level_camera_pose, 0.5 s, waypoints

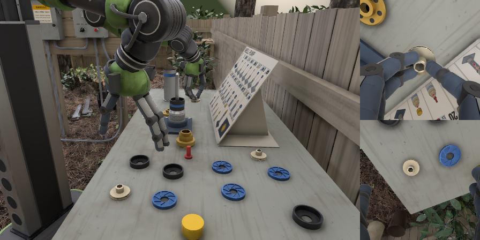R -100 220 469, 0 100 0, 91 0 -42, 126, tips 0 -75 146, 12 74 147, -12 74 147. L 63 283 982, 1 100 0, 82 0 58, 8, tips 0 15 145, 12 -10 147, -12 -10 146. Base. Camera 365, 0 37 93, 100 -1 0
R475555367500600500591500458126t500500500i500500500m500500500 L516571496501600500582500558008t500500500i500500500m500500500 B500500500

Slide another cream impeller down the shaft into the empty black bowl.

L511543476500600500581500558000t500489495i500509496m500509496
